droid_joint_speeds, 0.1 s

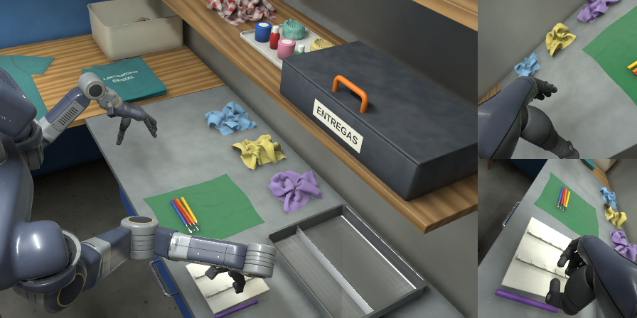R joints -34 62 78 80 -27 -115 -115, 500 -143 62, 0 1 -100, 14 99 0, 11, tips 17 29 106, 17 65 108, 6 44 74, -10 40 66, -22 39 60. L joints 87 54 -56 102 59 -88 -6, 434 449 153, 0 0 -100, -100 0 0, 96, tips 15 12 123, 21 -106 124, 4 -106 125, -13 -107 122, -28 -104 102. Torso joints 549. Base. Camera 99 -885 1126, 37 69 -62, 89 -44 4

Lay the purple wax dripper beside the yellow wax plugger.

[0.43, -0.13, 0.10, -0.46, -0.12, 0.05, -0.62, 0.88, 0.000, 0.000, 0.000, 0.000, 0.000, 0.000, 0.000, 0.000, 0.000, 0.000, 0.000, 0.000, 0.000, 0.000, 0.000, 0.02, -0.03, -0.01, -0.01, -0.01, 0.02, -0.03, 0.00, 0.000, 0.000, 0.000, 0.000, 0.000, 0.000, 0.000, 0.000, 0.000, 0.000, 0.000, 0.000, 0.000, 0.000, 0.000, 0.010, 0.000, 0.000, 0.00]
